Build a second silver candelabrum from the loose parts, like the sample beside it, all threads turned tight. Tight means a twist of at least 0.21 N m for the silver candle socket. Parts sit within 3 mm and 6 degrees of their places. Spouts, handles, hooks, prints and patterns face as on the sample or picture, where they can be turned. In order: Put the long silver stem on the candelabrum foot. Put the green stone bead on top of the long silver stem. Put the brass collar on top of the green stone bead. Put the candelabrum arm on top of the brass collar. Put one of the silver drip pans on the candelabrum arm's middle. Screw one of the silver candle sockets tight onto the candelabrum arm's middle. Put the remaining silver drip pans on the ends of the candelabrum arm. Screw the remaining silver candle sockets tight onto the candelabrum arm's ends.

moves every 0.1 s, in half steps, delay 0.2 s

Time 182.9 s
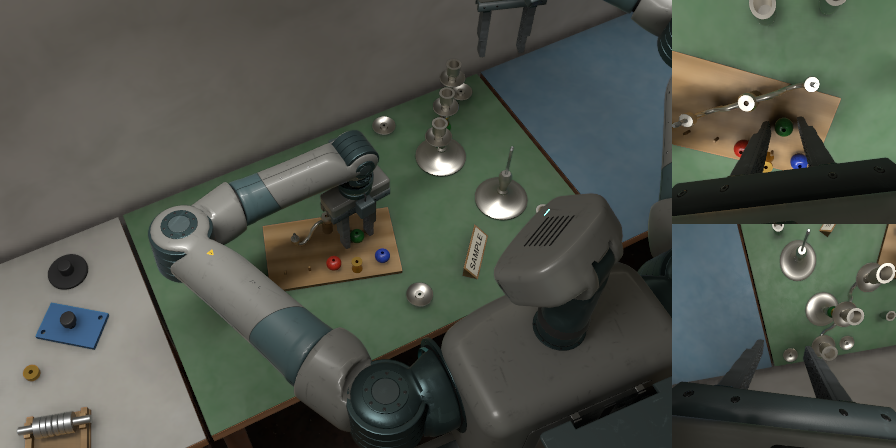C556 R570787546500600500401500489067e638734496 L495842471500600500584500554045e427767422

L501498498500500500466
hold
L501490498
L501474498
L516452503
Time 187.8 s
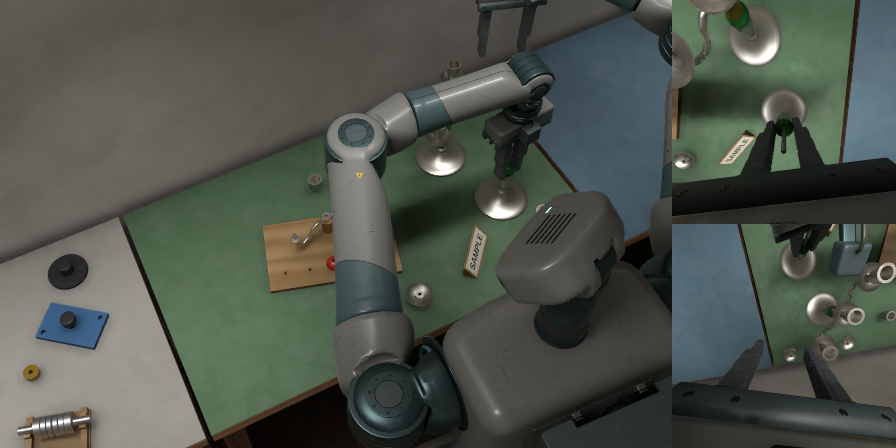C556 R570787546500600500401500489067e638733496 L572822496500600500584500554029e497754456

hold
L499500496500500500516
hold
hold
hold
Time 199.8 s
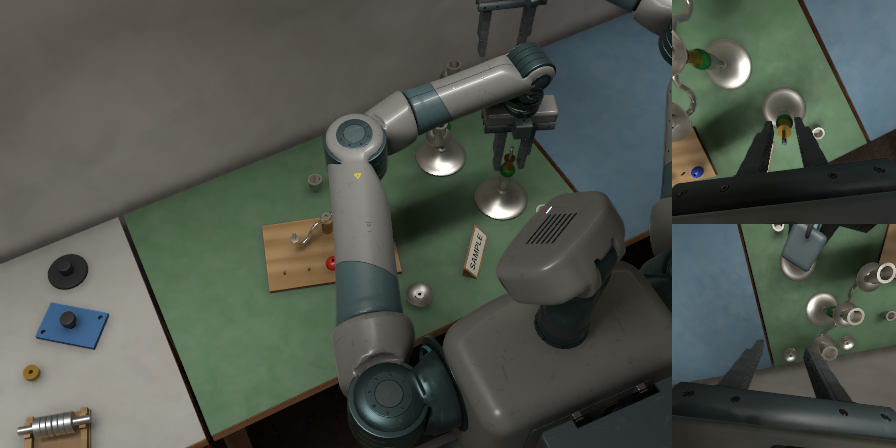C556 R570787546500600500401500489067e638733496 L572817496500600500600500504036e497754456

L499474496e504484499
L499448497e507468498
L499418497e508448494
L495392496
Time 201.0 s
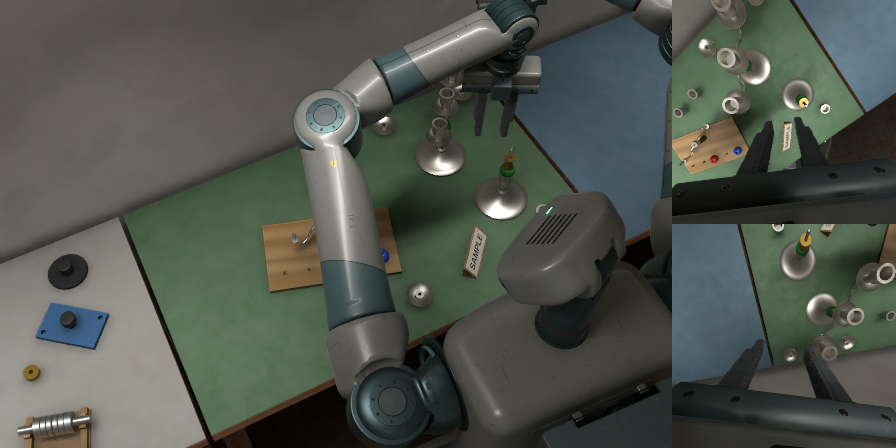C556 R570787546500600500401500489067e638733496 L554788492500600501599500487036e481734450

L371552469499536502500
L371554469499536502500
L371554469497536501500
L371556469497536501500e394548450
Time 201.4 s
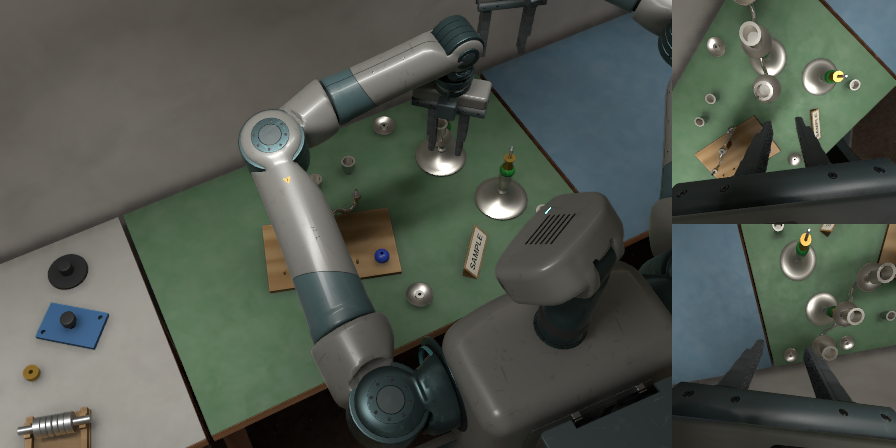C556 R570787546500600500401500489067e638733496 L533796488500600501594500467039e461740444

L371556469498538499500e395544442
L371554469500538500500
L371554469500536500500
L373554470499536502500
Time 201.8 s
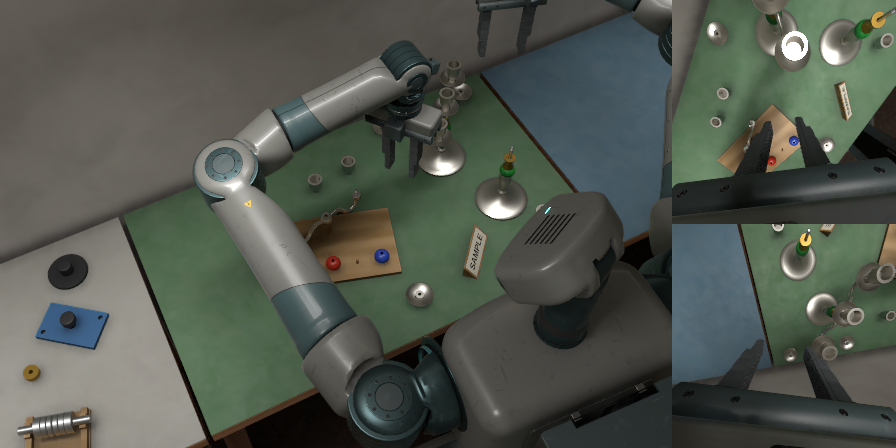C556 R570787546500600500401500489067e638733496 L513805484500600500585500448039e443748435

L373554470499536502500
L377554471499536502500
L384556474500532500500
L408556478500526500500
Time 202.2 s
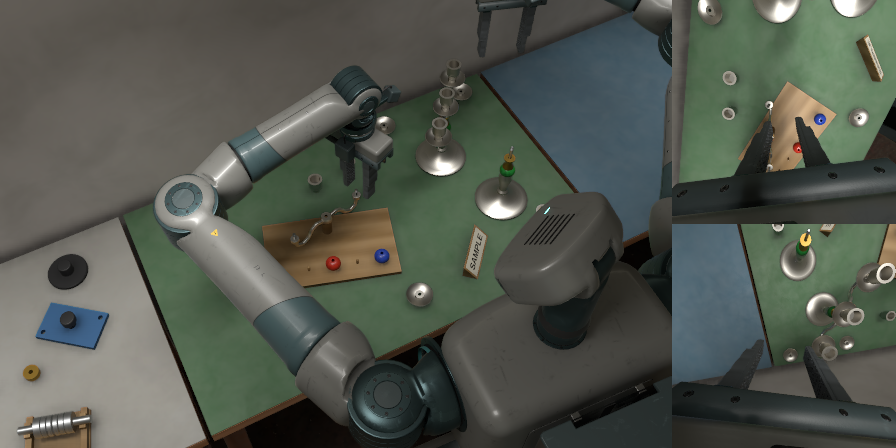C556 R570787546500600500401500489067e638733496 L492814480500600500573500432039e429755424

L442554485
L472540490
L491524495
L496510499502502501500
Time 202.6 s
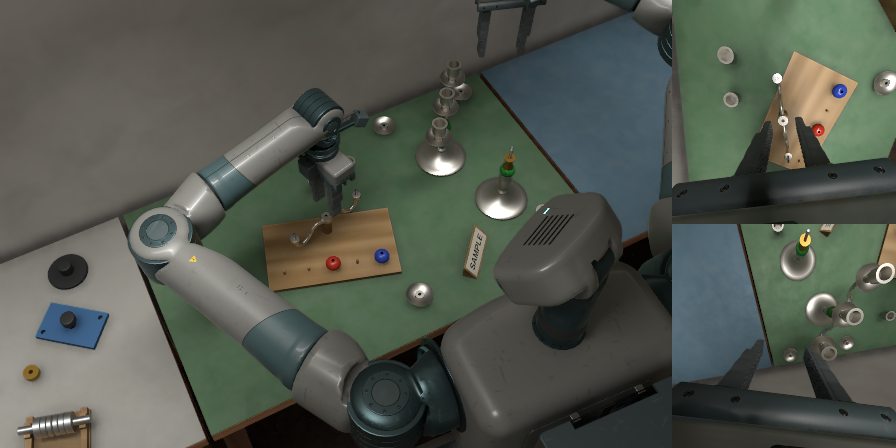C556 R570787545500600500401500489067e638733496 L480823477500600500565500424039e422761416

hold
hold
L501498498
hold
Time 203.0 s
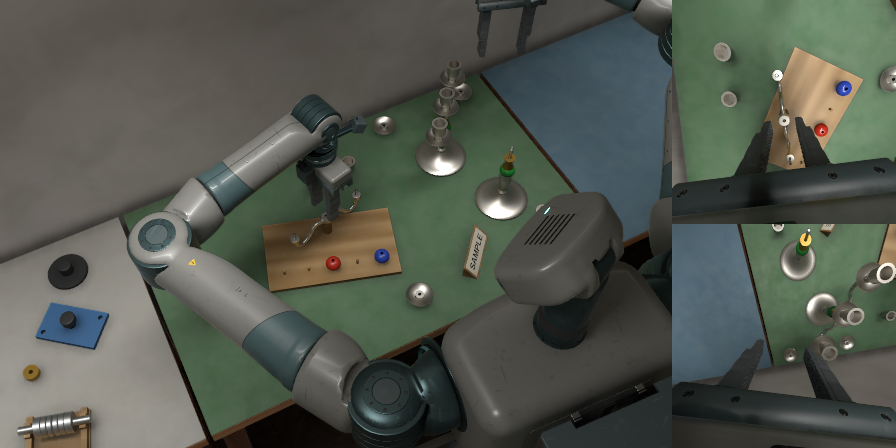C556 R570787546500600500401500489067e638733496 L480825477500600500564500423039e421762415

hold
L503498499
L504498499
hold
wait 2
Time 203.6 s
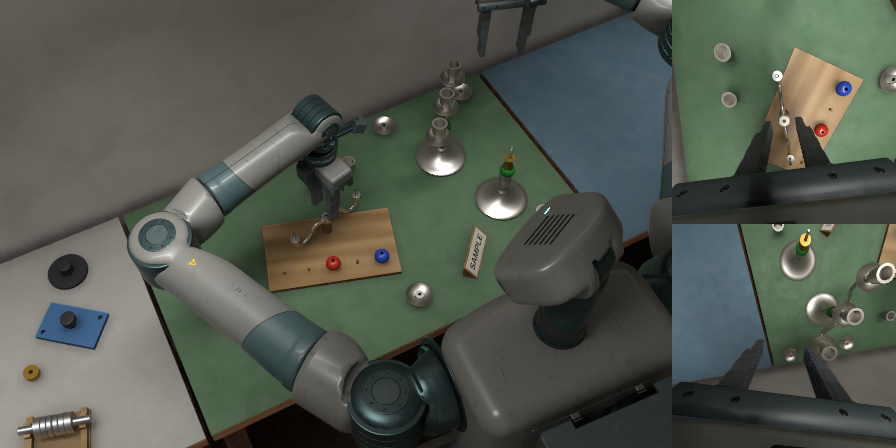C556 R570787546500600500401500489067e638733496 L480825478500600501564500423039e422762416

hold
L499512496e501500503
Re493506502 L497528495e501510503
L497540495
L497540497500500500500
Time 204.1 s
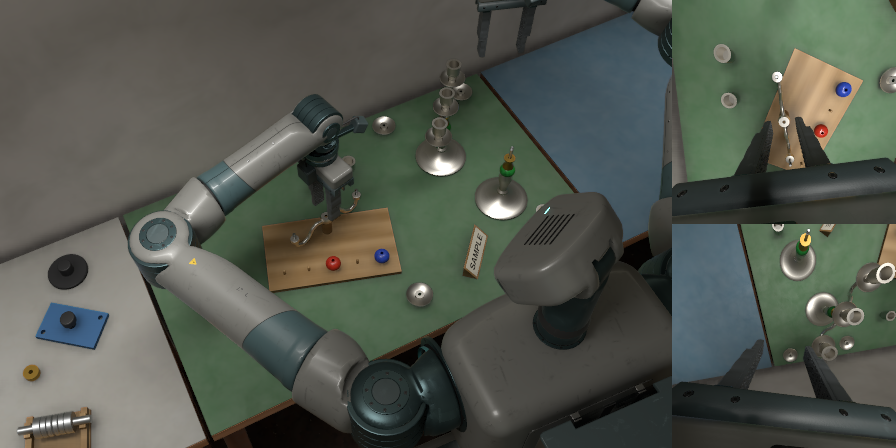C556 R570787546500600500401500489067e638734496 L480826478500600501564500423039e421762416

L499534497
L499526497
L501516498
hold
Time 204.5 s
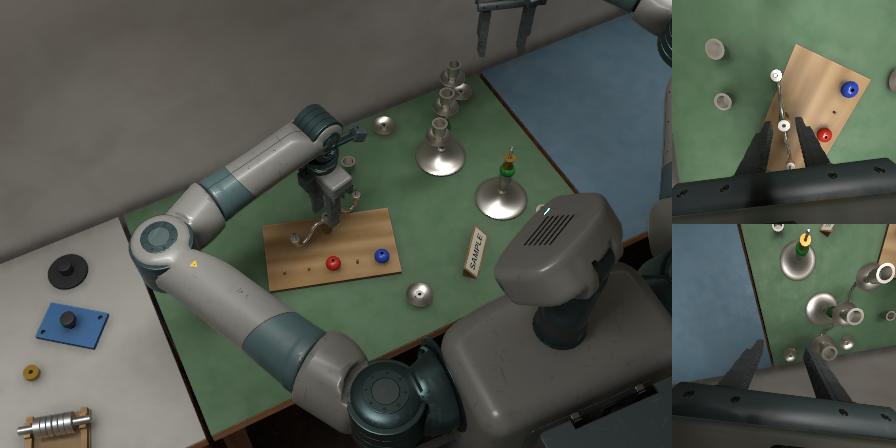C556 R570787546500600500401500489067e638734496 L480832477500600500564500423039e421765415

hold
hold
L501498498500500500461
hold
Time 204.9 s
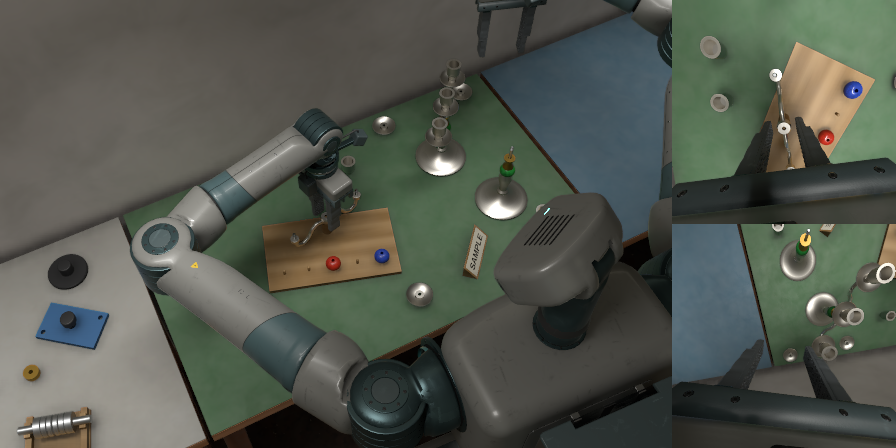C556 R570787546500600500401500489067e638734496 L480834477500600500564500423039e421766415

hold
hold
L501490498
L501476498
L503450497
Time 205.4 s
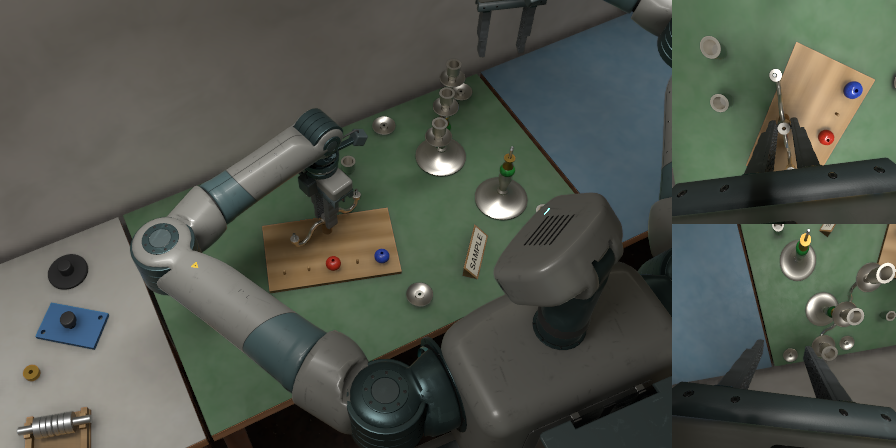C556 R570787546500600500401500489067e638734496 L480834477500600500564500423023e421766415

L509422497
L531406496500502500500
L563404496500504500500
L593416493499506502500
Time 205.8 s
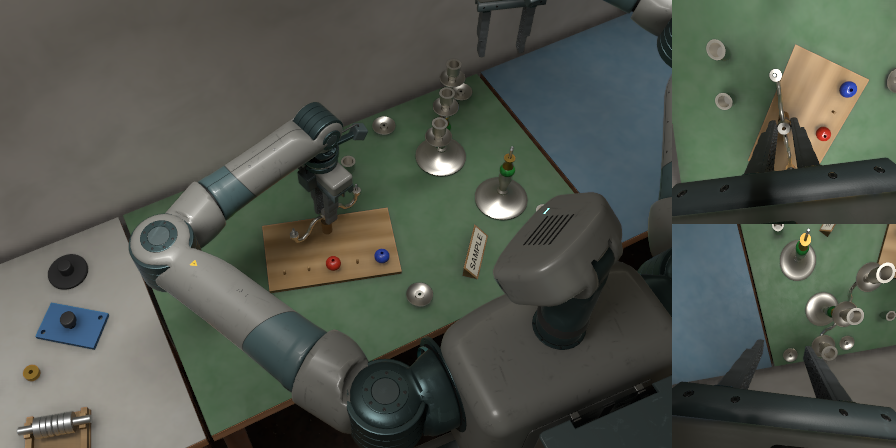C556 R570787546500600500401500489067e638734496 L481826477500600500564500423023e422761416

L614430492500508500500e563456565
L626442489500510500500e568462567
L630450489500510500500e578466570
L630454489500510500500e586468571
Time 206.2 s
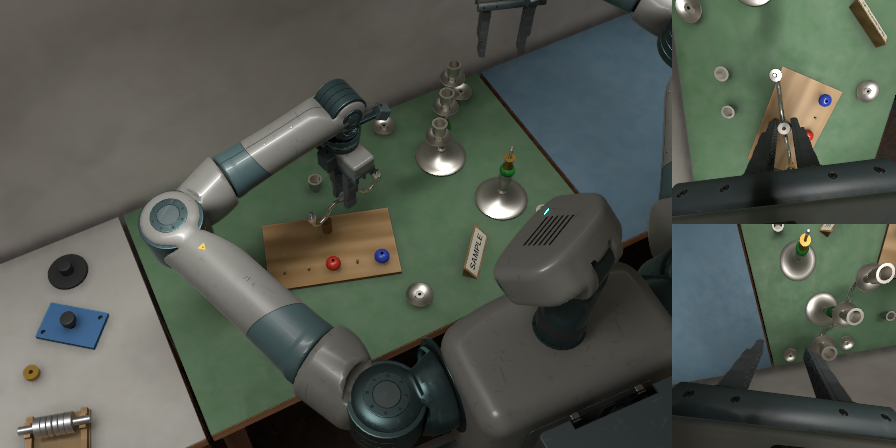C556 R570787546500600500401500489067e638734496 L495813477500600500562500421023e431753425

L632454489500508500500e589468568
L631452493501508498500e596468566
L632452498501510498500e598464560
L629452505501510498500
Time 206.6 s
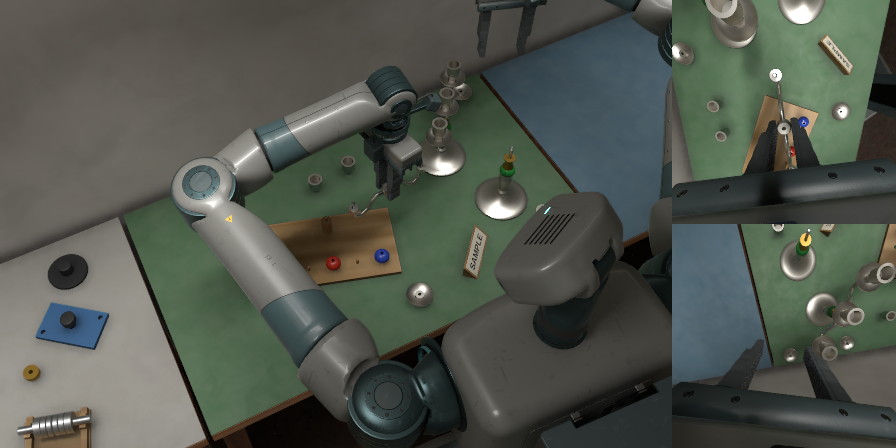C556 R570787546500600500401500489067e638734496 L516806475499600500557501418023e445747436

L629454512501510498500
L628454522500510500500
L627452530500510500500
L625452538500510500500
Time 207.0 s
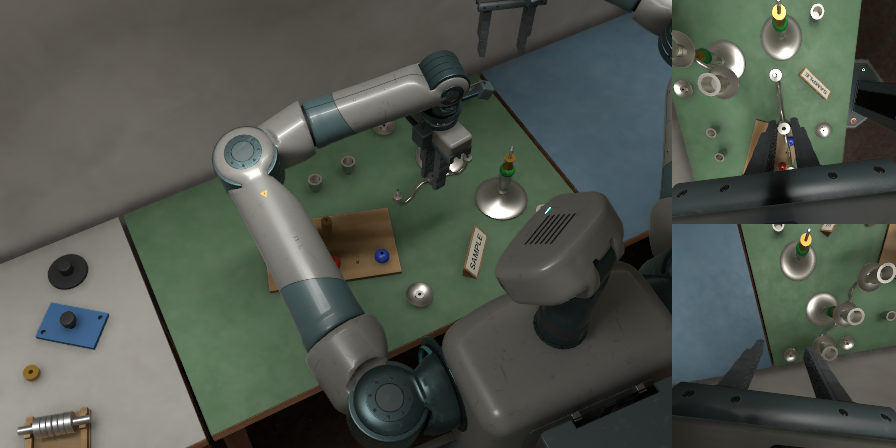C556 R570787546500600500401500489067e638734496 L537799477499600500553500415023e462742445

L619452546501510498500
L614456555503508499500
L611462565503508499500
L600486565503508499500e623492516
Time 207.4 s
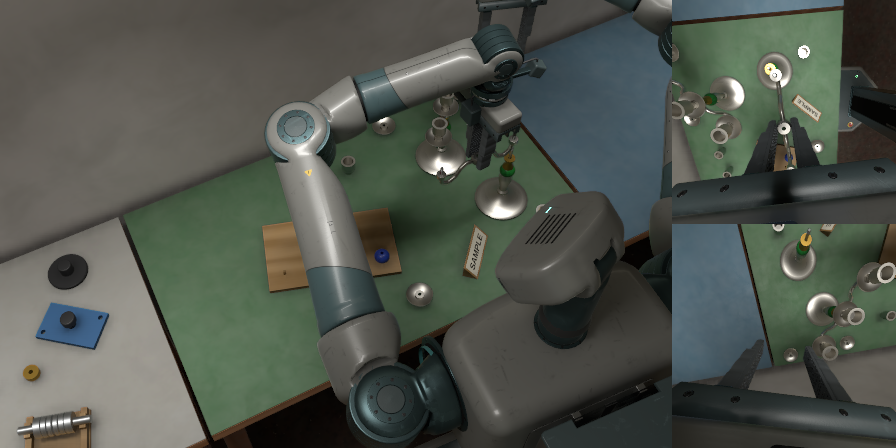C556 R570787546500600500401500489067e638734496 L557791483499600499548499412023e483737451

L582524557503508499500e601510513
L557550542e570532513
L530556523e537536510
L511544510
